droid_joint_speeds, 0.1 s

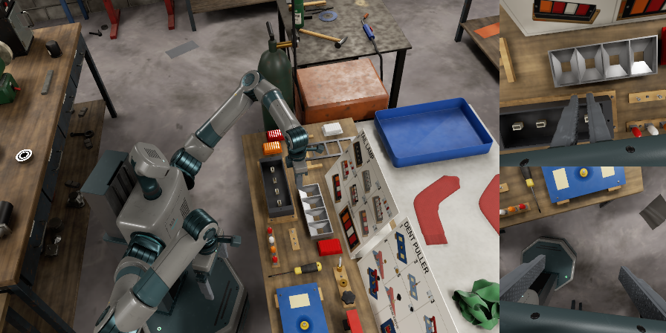R joints 148 48 -101 100 -44 115 -122, 415 -299 347, 0 0 -100, 0 -100 0, 128. L joints 134 43 -119 106 121 -85 77, 547 254 134, 0 0 -100, 40 -92 0, 14. Torso joints 528. Base. Camera 805 -856 1541, -25 62 -75, 96 26 -11

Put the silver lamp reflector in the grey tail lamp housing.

[0.00, 0.00, 0.00, 0.00, 0.00, 0.00, 0.00, 0.00, -0.36, -0.36, 0.03, -0.51, -0.09, 0.08, -0.14, 0.67, 0.000, 0.000, 0.000, 0.00]
